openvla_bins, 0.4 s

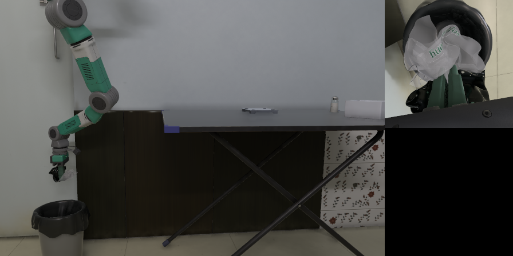R -639 245 1485, 0 99 13, 14 12 -98, 2. Base. Camera 874, 1 -99 -13

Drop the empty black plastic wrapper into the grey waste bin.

120 190 137 128 128 127 3 128 128 128
